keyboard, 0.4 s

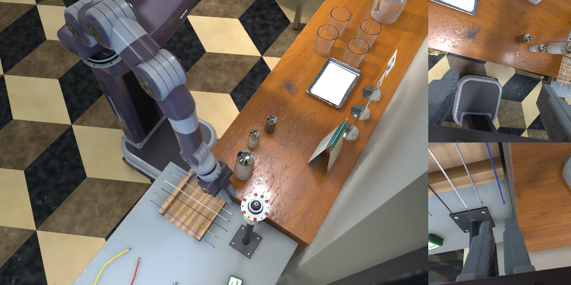R 25 1083 359, 43 86 -29, 58 -1 81, 15. L 171 727 885, 12 91 -39, -49 -28 -82, 94. Base. Camera 1170, -2 89 45, 100 2 0

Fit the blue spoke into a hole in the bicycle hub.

R> d3 f2 k1 q2 l1 x3
